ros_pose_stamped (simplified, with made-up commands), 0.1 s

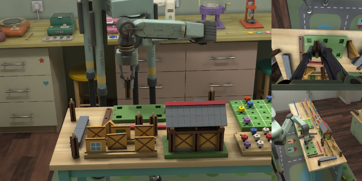R 481 -132 132, 0 -1 -100, 35 94 -1, 21. Base. Camera 2012 -675 831, -85 32 -41, 37 93 -3
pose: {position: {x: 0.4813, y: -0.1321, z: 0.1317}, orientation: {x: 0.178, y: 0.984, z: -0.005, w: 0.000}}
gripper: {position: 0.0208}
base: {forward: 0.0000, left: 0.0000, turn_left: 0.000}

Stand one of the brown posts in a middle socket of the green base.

pose: {position: {x: 0.4917, y: -0.0938, z: 0.1180}, orientation: {x: 0.182, y: 0.983, z: -0.001, w: 0.000}}
gripper: {position: 0.0088}
